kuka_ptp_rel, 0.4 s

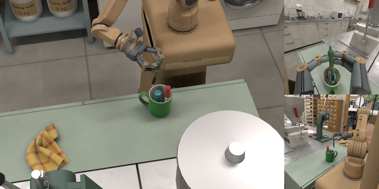R joints 68 42 100 22 118 -105, 329 -135 225, 64 74 -20, 77 -63 14, 6, tips 0 -12 109, 10 8 109, -10 8 109. Torso joints 531. Camera 1200 -328 1295, -58 9 -81, 16 99 -1

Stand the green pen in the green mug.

PTP_REL {A1 -2.32, A2 2.86, A3 3.12, A4 2.87, A5 2.52, A6 0.43}
GRIP(0.0)
